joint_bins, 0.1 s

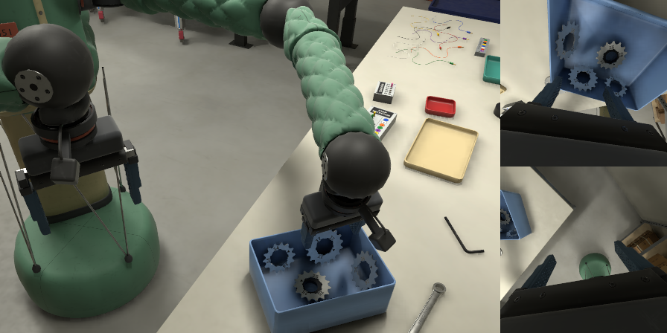R joints 101 22 -86 78 -82 99 -122, 887 -9 243, 0 0 -100, 0 -100 0, 110. L joints 92 32 -90 58 90 -108 16, 974 341 97, -26 13 -96, -19 -98 -9, 78. Torso joints 576. Camera 1383 -39 690, -67 37 -64, 48 88 1

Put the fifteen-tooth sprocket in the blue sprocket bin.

127 128 128 129 128 127 128 255 129 131 133 134 128 131 132 254 131
